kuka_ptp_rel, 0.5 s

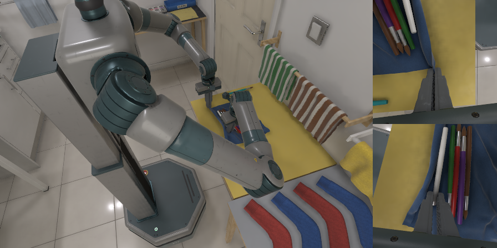R joints 45 24 -80 105 52 -79 -21, 463 -9 790, -2 21 -98, 99 12 1, 8. L joints 52 43 -93 117 51 -78 -10, 426 197 785, 0 0 -100, -100 -3 0, 2. Torso joints 827. Base. Camera 132 -585 1641, 12 63 -77, 95 -30 -9

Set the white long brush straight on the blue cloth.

R: GRIP(5.8)
L: PTP_REL {A1 0.00, A2 0.08, A3 0.01, A4 0.00, A5 0.09, A6 0.06, A7 -0.07}
L: GRIP(24.0)
